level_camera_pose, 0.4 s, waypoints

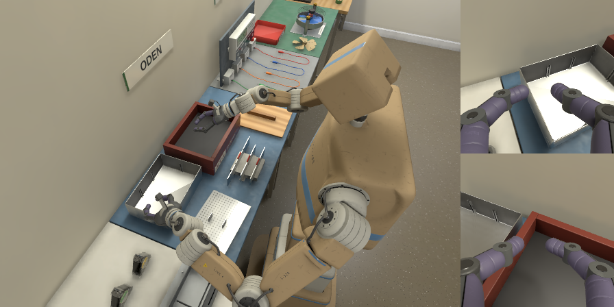R -134 926 950, -85 53 1, -1 -3 100, 22, tips 0 -22 146, 0 17 146. L -257 922 562, -61 49 63, 69 -6 72, 23, tips 0 23 145, 0 -17 145. Base. Camera 1150, 1 76 65, 100 -1 0
R467731488415553501499497600022t500500500i500500500 L436730390439549563569494572023t500500500i500500500 B500500500

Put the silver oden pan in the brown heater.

R451758460432563538535483592026t500500501i500504501 L421757402428564528536500593025t500499501i500496501
